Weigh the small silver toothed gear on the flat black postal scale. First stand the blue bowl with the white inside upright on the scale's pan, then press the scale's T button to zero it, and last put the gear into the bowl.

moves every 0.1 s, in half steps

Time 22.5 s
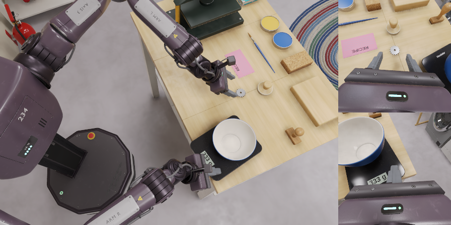C568 R536726284574567512516500401000e427668226 L556719364568573501502500400066e456633406

hold
R496508499
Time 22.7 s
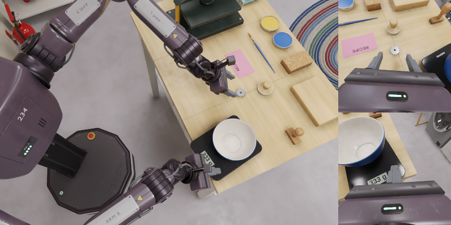C568 R536726285574566512516500401000e427668226 L556719364568573501502500400066e456633406

hold
hold
R493494496
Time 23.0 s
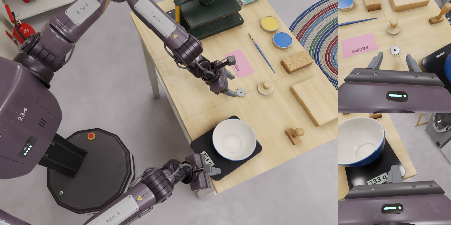C568 R536726285574566512516500401000e427668226 L556719364568573501502500400066e456633406

R487478495
R479454495
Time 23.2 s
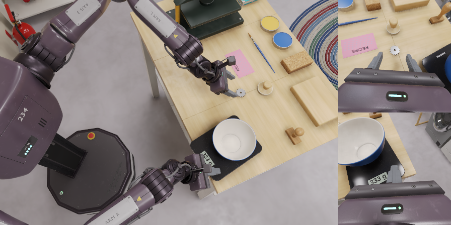C568 R535725284573567512516500401000e427667225 L556719364568573501502500400066e456633406

R466436494500500500540
R450430492500500500540
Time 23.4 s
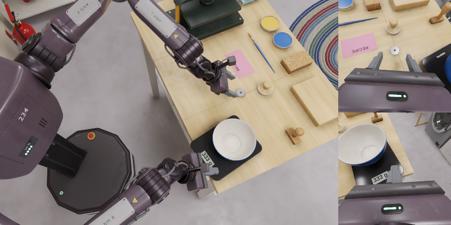C568 R532718284573567512516500401000e426665222 L556719364568573501502500400066e456633406

R437432489500500500540
R431434487500500500540
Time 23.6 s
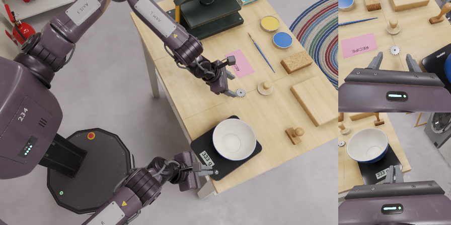C568 R525710283574567512516500401012e423662217 L556719364568573501502500400066e456633406

R431438489500500500540
R436444491500500500540
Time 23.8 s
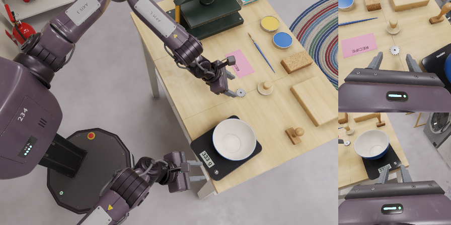C568 R518703281574566512516500401041e421660212 L556719364568573501502500400066e456633406

R447452491500502502529
R461464493
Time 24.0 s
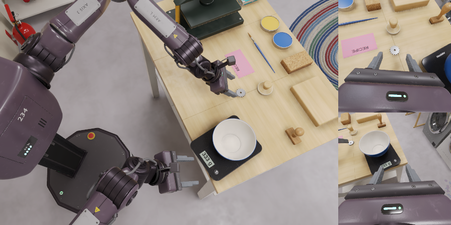C568 R512698280574567512516500401069e419658210 L556719364568573501502500400066e456633406

R472476495
R484488496
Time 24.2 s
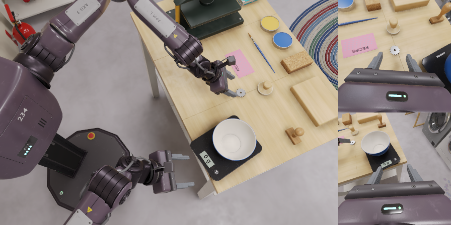C568 R509695280573567512516500401070e418656209 L556719364568573501502500400066e456633406

hold
R498498500
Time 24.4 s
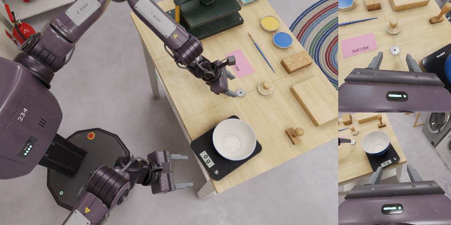C568 R508695280573567512516500401070e418656208 L556719364568573501502500400066e456633406

hold
L498498500
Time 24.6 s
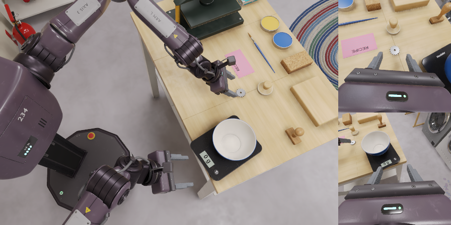C568 R509695280573567512516500401070e418656208 L556719364568573501502500400066e456633406

L506506499
L519518498e522496468
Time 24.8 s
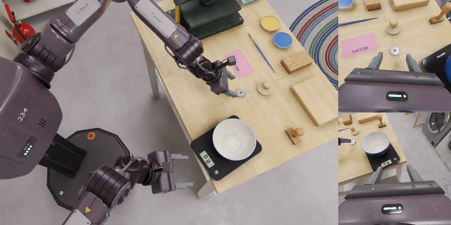C568 R509695280573567512516500401070e418656208 L557720364568573501502500400066e457633406

L532528497e532498454
L539534499e536510451
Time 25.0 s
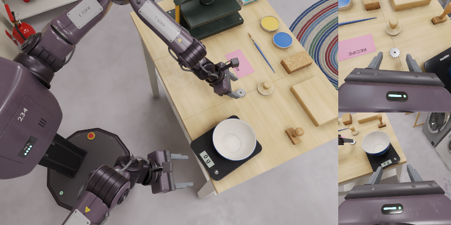C568 R509695280573567512516500401070e418656209 L560723364568573501502500400066e460633401

L533532500
L523524499
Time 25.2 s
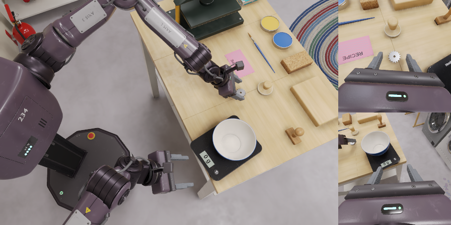C568 R509695280573567512516500401070e418656208 L565727364568573501502500400066e463634397

L510518500
L504512499
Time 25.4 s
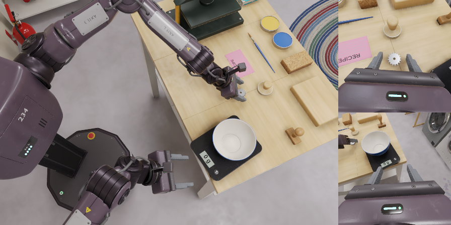C568 R509695280573567512516500401070e418656208 L567730364568573501502500400066e465636395

L500506500
hold
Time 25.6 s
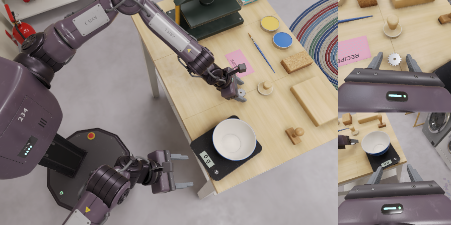C568 R509695280573567512516500401070e418656208 L567731364568573501502500400066e465636395

hold
L496496499500500500460
L496496499500500500460
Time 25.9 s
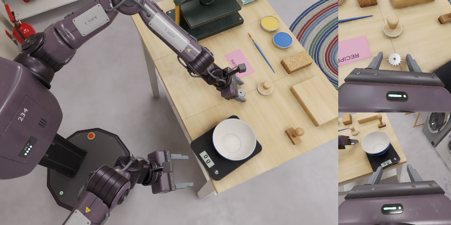C568 R509695280573567512516500401070e418656208 L567731364568573501502500400066e465636395

L498498500500500500460
L498498500
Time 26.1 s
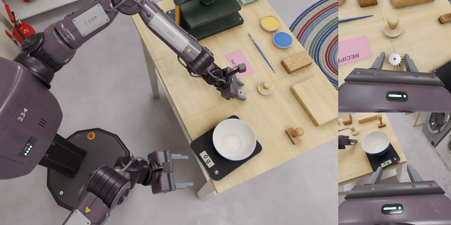C568 R509695280573567512516500401070e418656208 L567731364568573501502500400047e465636395

L496496499500500500460
L496496499500500500460
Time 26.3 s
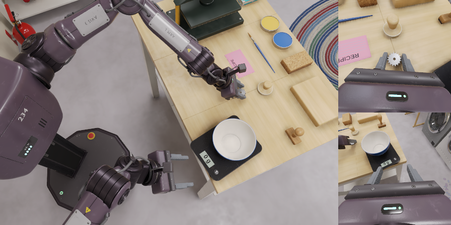C568 R509695280573567512516500401070e418656208 L567731364568574501502500400040e465636395

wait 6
L499496498
hold
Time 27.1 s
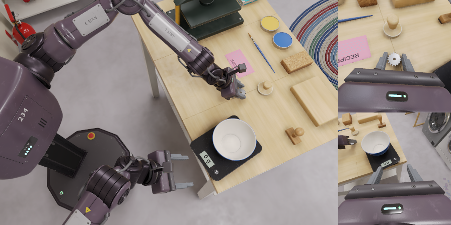C568 R509695280573567512516500401070e418656208 L567731364568573501502500400040e465636395

L497496497
hold
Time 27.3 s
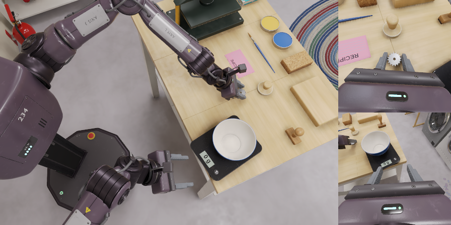C568 R509695280573567512516500401070e418656208 L567731363568574501502500400040e465636394

hold
L496480499
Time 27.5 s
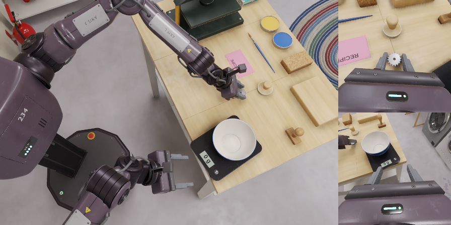C568 R509695280573567512516500401070e418656208 L567731363568574501502500400040e465636394

L497460497
L493436486502506500500
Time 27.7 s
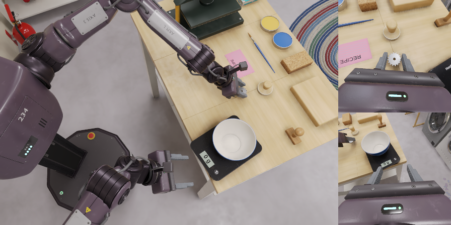C568 R509695280573567512516500401070e418656208 L567725363568574501501500400040e464634395

L488422472501512502500
L481428452503522505500
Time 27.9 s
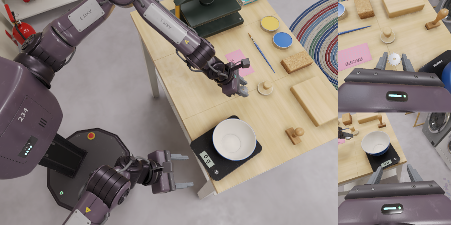C568 R509695280573567512516500401070e418656208 L566716359567574497495500400040e462630396

L475444434504530507500
L473454424504534509500
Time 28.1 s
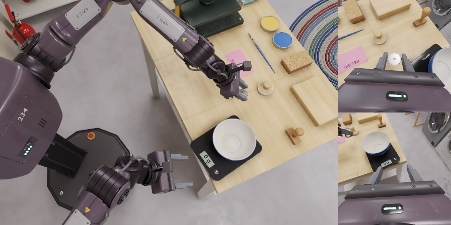C568 R509695280573567512516500401070e418656208 L563711351564576490482502402040e461626396

L474460422504534509500e503482480
L471466425504534509500
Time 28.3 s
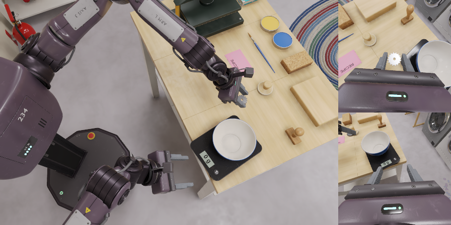C568 R509695280573567512516500401070e418656208 L560707342559579483469503405040e461624394

L471470425504534509500
L471472425504534509500
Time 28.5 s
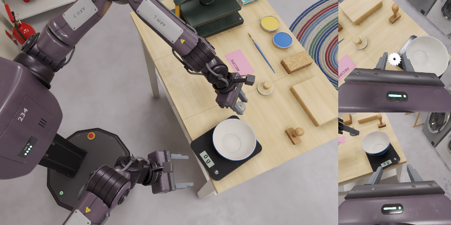C568 R509695280573567512516500401070e418656209 L557704334553581477457503410040e461622392

L471474423502534509500
L471478423502534509500
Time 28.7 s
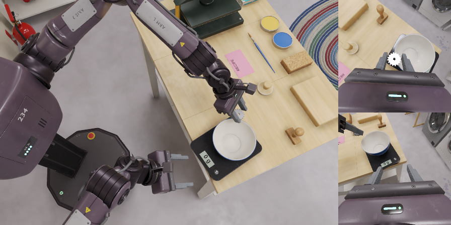C568 R509695280573567512516500401070e418656209 L554702325547583471445502416040e461620388

L472482427504534509500
L473492432504532507500
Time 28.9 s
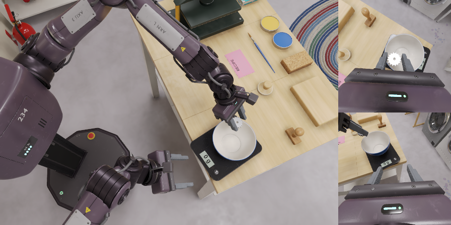C568 R509695280573567512516500401070e418656209 L551700317540585467435501424040e462618384

L475502441502526507500
L482516463501516504500
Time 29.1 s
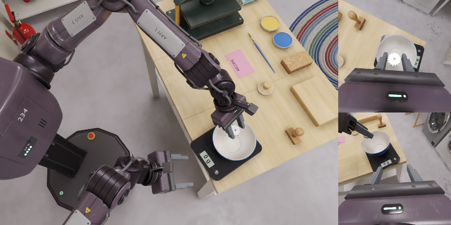C568 R509695280573567512516500401070e418656209 L549701311535587464428500430040e463618380

L491524487
L496518499
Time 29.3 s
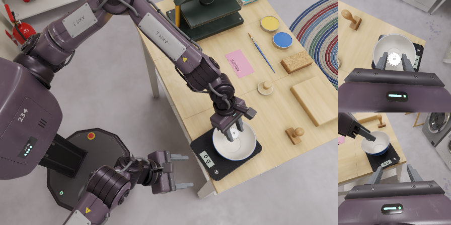C568 R509695280573567512516500401070e418656209 L549705311534587464427500431040e464619379

hold
hold
hold
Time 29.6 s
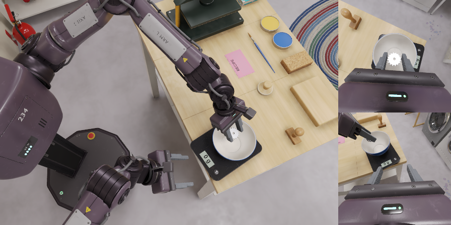C568 R509695280573567512516500401070e418656209 L549705311534587464427500431040e465619379

L499512498
L501530496500502500500
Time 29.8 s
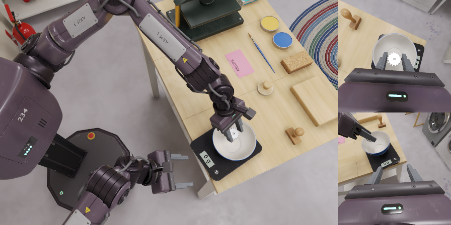C568 R509695280573567512516500401070e418656209 L549706311534587464427500431040e465620378

L501548496e519534488
L501558496
